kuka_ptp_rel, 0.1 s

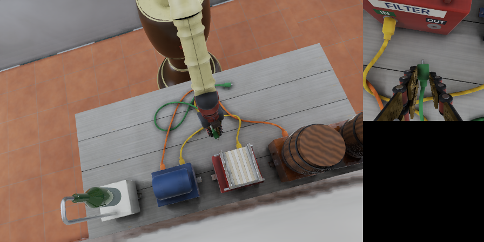R joints 1 31 32 82 5 24 -15, 696 2 79, 20 3 -98, 18 -98 1, 21. Torso joints 275. Base. Camera 943 -71 1119, -31 -5 -95, 26 96 -14

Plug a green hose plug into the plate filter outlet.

PTP_REL {A1 -0.10, A2 1.77, A3 -0.76, A4 -2.03, A5 -1.42, A6 0.95, A7 4.27}
GRIP(0.4)
